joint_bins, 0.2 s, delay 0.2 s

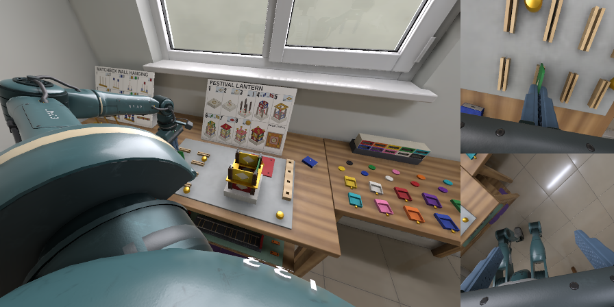R joints 144 48 -113 110 -52 97 -123, 361 -208 382, 0 0 -100, 0 -100 0, 110. L joints 69 103 -93 89 -84 67 -75, 265 626 61, 0 -1 -100, -87 -50 1, 2. Torso joints 335. Base. Head 48 42. Camera 85 63 529, 49 56 -67, 75 -66 0

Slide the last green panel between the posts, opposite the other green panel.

128 128 128 128 128 128 128 255 141 133 134 141 122 146 154 0 128 128 128 128 128 128
